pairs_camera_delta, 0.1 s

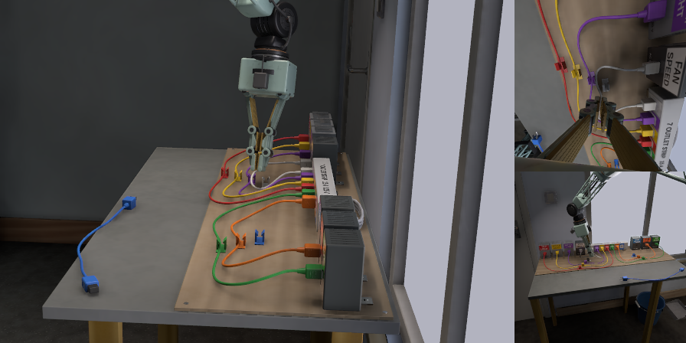R 4 -22 1790, -11 99 0, 95 10 -31, 3. Base. Camera 1330, 3 -96 -27

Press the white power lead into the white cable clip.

position x=-14 y=-3 z=+6 rotation rx=+6.3 ry=-0.4 rz=-1.6 grip=-2 | base forward=+0 left=+0 turn_left=+0.0
